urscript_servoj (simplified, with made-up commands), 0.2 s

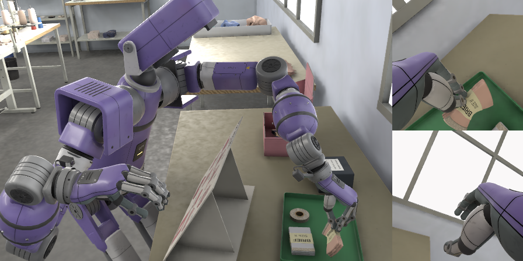R joints 19 43 63 127 96 -72 -7, 390 -381 1151, 62 39 -68, 70 12 71, 52, tips 15 13 125, 21 80 125, 4 80 126, -13 81 122. L joints 124 19 -118 80 60 -51 89, 647 46 889, 1 -9 -100, -99 -13 0, 0, tips 17 -39 124, 23 -49 125, 4 -48 125, -13 -47 121. Torso joints 416. Base. Camera 788 -844 1579, -48 76 -43, 86 51 -5
right: servoj([0.3279, 0.7502, 1.0925, 2.2161, 1.6836, -1.2502, -0.1207])
right: rq_move(116)
right: set_thumb([0.015, 0.013, 0.125])
right: set_index([0.021, 0.080, 0.125])
right: set_middle([0.004, 0.080, 0.126])
right: set_ring([-0.013, 0.081, 0.122])
left: servoj([2.1568, 0.3311, -2.0659, 1.3958, 1.0496, -0.8961, 1.5449])
left: rq_move(255)
left: set_thumb([0.017, -0.039, 0.124])
left: set_index([0.023, -0.049, 0.125])
left: set_middle([0.004, -0.048, 0.125])
left: set_ring([-0.013, -0.047, 0.121])
set_torso([0.416])
set_base([0.000, 0.000, 0.0000])

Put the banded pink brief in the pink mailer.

right: servoj([0.3277, 0.7499, 1.0934, 2.2167, 1.6839, -1.2506, -0.1204])
right: set_middle([0.004, 0.081, 0.126])
left: servoj([2.1738, 0.3428, -2.0580, 1.4157, 1.0595, -0.9125, 1.5419])
left: rq_move(254)
left: set_thumb([0.017, -0.056, 0.118])
left: set_index([0.020, -0.038, 0.121])
left: set_middle([0.005, -0.044, 0.123])
set_base([0.000, 0.000, 0.0001])
